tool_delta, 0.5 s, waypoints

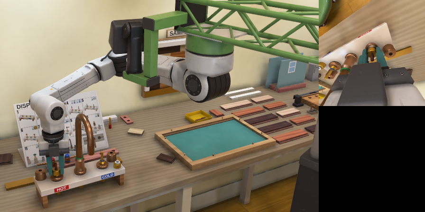R -324 769 1153, 0 100 0, -97 0 -23, 26. Base. Camera 1670, 1 41 91, 100 -3 0

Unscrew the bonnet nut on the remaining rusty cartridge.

R500500500500500374474
